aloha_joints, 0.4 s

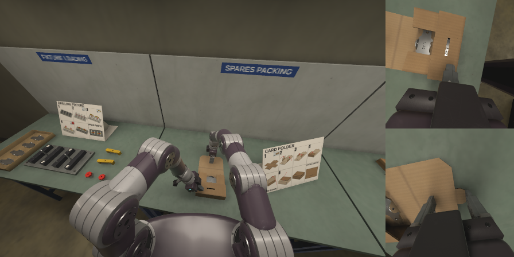R joints -6 72 14 52 1 45 -78, 571 -137 875, -4 1 -100, 99 -12 -4, 74. L joints -24 13 71 82 83 29 -152, 318 -43 935, -6 -50 -87, -99 12 1, 0. Torso joints 826. Base. Camera 25 0 1706, 72 1 -70, 1 -100 0
[-0.421, 0.234, 1.244, 1.425, 1.442, 0.503, -2.645, 0.00, -0.097, 1.259, 0.241, 0.899, 0.017, 0.780, -1.363, 0.79, 0.826, 0.000, 0.000, 0.000]

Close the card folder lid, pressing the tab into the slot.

[-0.425, 0.241, 1.251, 1.417, 1.449, 0.500, -2.650, 0.00, -0.111, 1.121, 0.347, 1.047, -0.026, 0.564, -1.314, 0.78, 0.826, 0.000, 0.000, 0.000]
